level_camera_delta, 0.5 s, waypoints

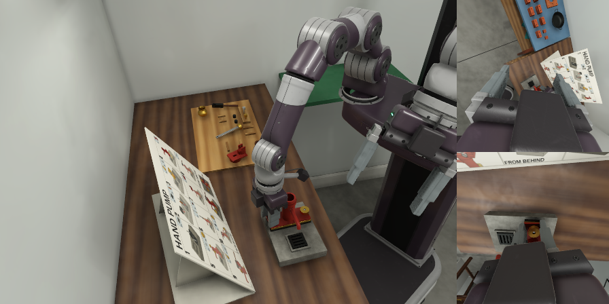R 50 749 584, 0 100 0, -43 0 90, 29. L 209 413 363, -43 86 -28, -86 -30 41, 94. Base. Camera 815, -5 66 75, 100 8 0

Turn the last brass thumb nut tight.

R504500496500407500474 L500500500 B500500500
